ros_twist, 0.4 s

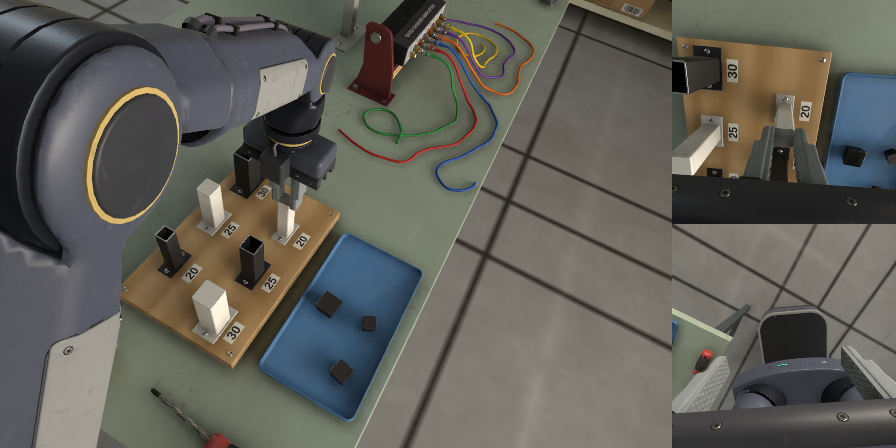R 375 41 360, 0 0 -100, 0 -100 0, 110. L 268 655 111, 0 0 -100, 83 -55 0, 19. Camera 241 248 626, 15 56 -81, 99 -9 12

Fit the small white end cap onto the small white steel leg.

right_twist: {linear: {x: 0.000, y: -0.001, z: 0.000}, angular: {x: 0.00, y: 0.00, z: 0.00}}
right_gripper: {position: 0.110}
left_twist: {linear: {x: 0.001, y: -0.001, z: -0.001}, angular: {x: 0.00, y: 0.00, z: 0.00}}
left_gripper: {position: 0.029}
